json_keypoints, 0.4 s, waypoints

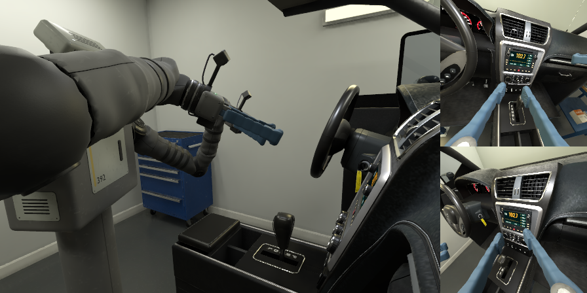R 531 -92 1241, 88 15 -46, 13 -99 -8, 46. L 545 183 1182, 68 -60 -42, -63 -77 9, 38. Camera 485 -606 1312, -12 98 -19, 99 11 -4
{"right": {"points": [425.6, -109.6, 1296.1, 526.9, -59.4, 1244.1, 535.1, -124.3, 1238.8]}, "left": {"points": [463.6, 255.3, 1233.0, 526.4, 160.4, 1185.0, 563.0, 204.9, 1180.0]}}

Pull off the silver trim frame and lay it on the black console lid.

{"right": {"points": [495.2, -98.1, 1193.4, 604.0, -85.8, 1134.3, 586.8, -148.6, 1126.0]}, "left": {"points": [583.7, 170.1, 1172.8, 654.6, 87.3, 1115.1, 683.7, 136.7, 1108.7]}}
